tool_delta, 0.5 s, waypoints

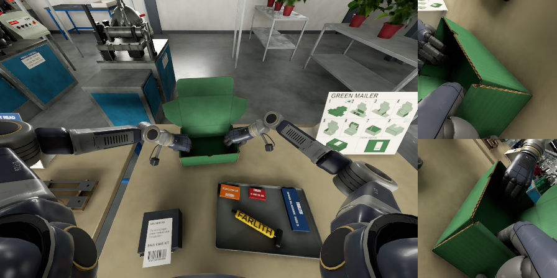R 123 569 428, -13 98 18, -99 -12 -5, 18, tips 15 33 122, 21 65 125, 4 66 125, -12 67 121, -27 65 109. L -128 578 408, -9 93 37, -100 -9 -2, 4, tips 14 -33 123, 18 -52 124, 4 -51 124, -12 -52 120, -28 -51 109. Base. Head 0 50. Camera 1377, 0 77 64, 100 0 0

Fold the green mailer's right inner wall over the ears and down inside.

R501498509494501500483t503523492i499485495m500493498r500498500l500498500 L501500502500501500496t501474489i501515493m501506497r500500500l500500500 B500500500
